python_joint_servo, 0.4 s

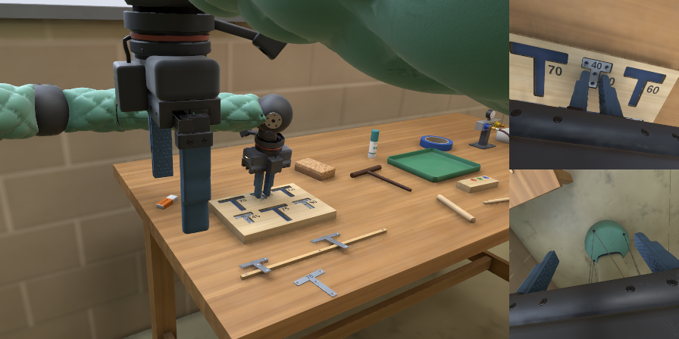R joints 102 28 -80 123 107 -97 97, 542 34 304, 0 0 -100, 0 -100 0, 110. L joints 73 55 -73 83 72 -96 -59, 868 516 36, -1 15 -99, 100 10 0, 15. Torso joints 634. Camera 465 -303 461, 39 84 -37, 91 -41 3
right.servo_j([1.783, 0.488, -1.395, 2.141, 1.872, -1.697, 1.688])
right.gripper.move(0.110)
left.servo_j([1.270, 0.966, -1.272, 1.446, 1.262, -1.668, -1.030])
left.gripper.move(0.015)
torso.move(0.634)

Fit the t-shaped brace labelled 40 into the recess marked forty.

right.servo_j([1.783, 0.488, -1.396, 2.142, 1.871, -1.696, 1.689])
left.servo_j([1.320, 1.004, -1.259, 1.512, 1.299, -1.732, -1.009])
left.gripper.move(0.055)
torso.move(0.635)
